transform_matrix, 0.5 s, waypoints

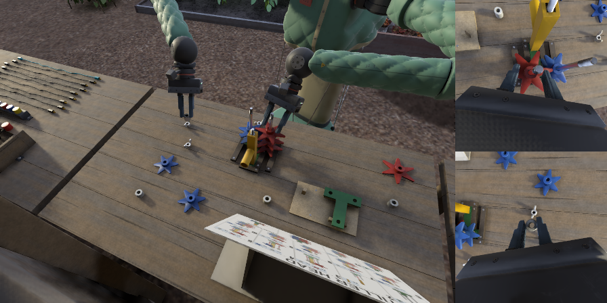R 866 -27 123, 44 35 -83, 63 -78 0, 23. L 707 230 119, 56 2 -83, 4 -100 0, 47. Camera 1178 544 698, -40 -47 -79, -71 70 -6
right matrix: 0.644 0.627 0.440 0.866 0.520 -0.779 0.349 -0.027 0.561 0.004 -0.828 0.123; gripper: 0.023
left matrix: 0.829 0.042 0.557 0.707 0.036 -0.999 0.022 0.230 0.558 0.002 -0.830 0.119; gripper: 0.047

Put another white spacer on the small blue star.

right matrix: 0.632 0.646 0.428 0.805 0.536 -0.764 0.359 0.064 0.559 0.002 -0.829 0.170; gripper: 0.000
left matrix: 0.828 0.050 0.558 0.662 0.043 -0.999 0.026 0.263 0.559 0.002 -0.829 0.133
